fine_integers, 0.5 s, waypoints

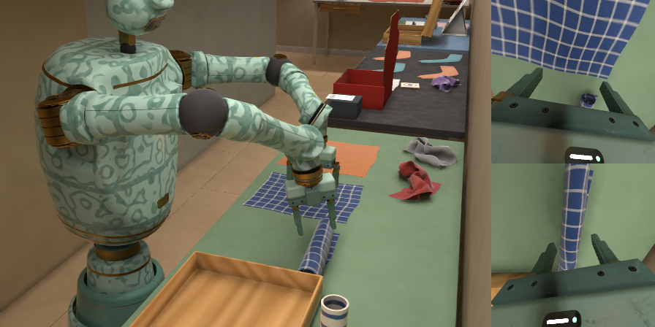R 562 -6 883, 17 6 -98, 90 39 18, 67. L 500 202 882, 0 0 -100, 100 -3 0, 110. Base. Camera 807 -1144 1512, -32 87 -38, 94 35 0
56208,-585,88321,16652,25217,2230,6685,49968,20206,88181,-22530,-21845,9,10982,0,0,0

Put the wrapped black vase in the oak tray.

55736,-647,87392,20078,21725,2669,6985,49970,20203,88177,-22535,-21845,-14,10982,-10,4,3
